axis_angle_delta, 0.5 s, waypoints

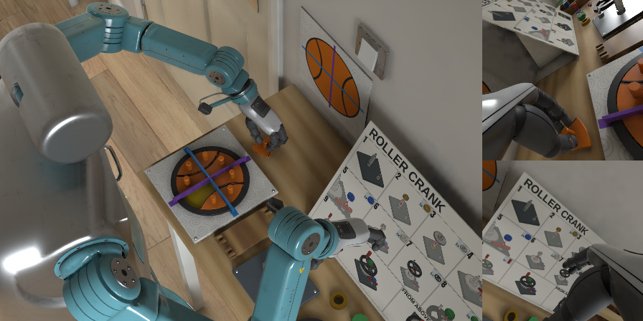R 476 -263 234, 0 0 -100, 100 0 0, 96, tips 15 -12 123, 21 106 124, 4 106 125. L 485 136 27, 0 0 -100, -60 80 0, 15, tips 15 -32 125, 21 -62 125, 4 -62 126. Camera 130 -782 1576, 16 49 -86, 93 -37 -4

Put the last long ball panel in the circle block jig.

left position: 0.0 0.0 0.0; gripper: 0.3; thumb: 0.0 -0.4 -0.1; index: 0.0 0.8 0.0; middle: 0.0 0.5 -0.1
